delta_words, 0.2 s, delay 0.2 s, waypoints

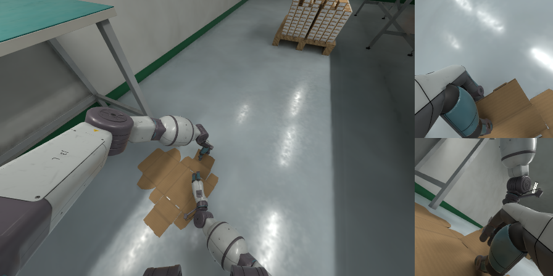R -73 910 304, -10 66 74, -9 -75 66, 32, tips 21 33 152, 30 84 155, 5 85 155. L -31 874 450, -29 88 -39, -53 -48 -70, 9, tips 19 -29 153, 31 -49 149, 5 -68 154. Base. Head 0 55. Camera 948, 0 82 57, 100 0 0

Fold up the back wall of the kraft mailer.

R right 3 down 8 near 3 tipnear 1 tipright 1 open 23t494477502i500500500m500500500 L left 1 down 2 tipaway 0 close 9t504474493i501495502m500500500 B500500500 E500499
